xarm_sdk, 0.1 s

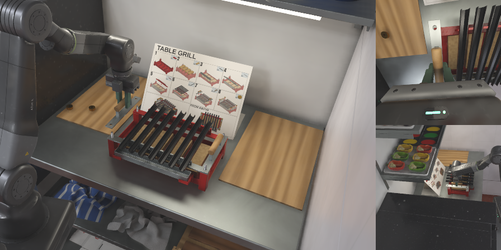R 509 -198 175, 1 0 -100, -25 -97 0, 21. Base. Camera -566 -554 982, 78 8 -62, 15 -99 6
arm.set_servo_cartesian([509.1, -198.0, 174.9, -179.8, -0.3, -14.7])
arm.set_gripper_position(164)
base.move(0.0, 0.0, 0.0)

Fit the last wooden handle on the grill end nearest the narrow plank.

arm.set_servo_cartesian([497.9, -203.9, 169.3, -180.0, -0.1, -14.7])
arm.set_gripper_position(2)
base.move(0.0, -0.1, 0.0)
